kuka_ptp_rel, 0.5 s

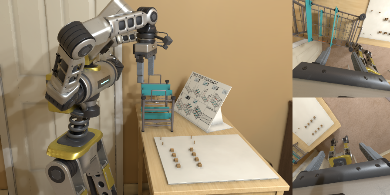R joints 147 30 -105 99 -40 98 -114, 326 -102 476, 0 0 -100, 0 -100 0, 110. L joints 66 132 -51 116 -66 101 11, 157 514 351, 0 0 -100, 34 -94 0, 66. Torso joints 454. Base. Camera 656 -1127 742, -29 91 -31, 95 31 1

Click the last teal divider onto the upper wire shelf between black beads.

END
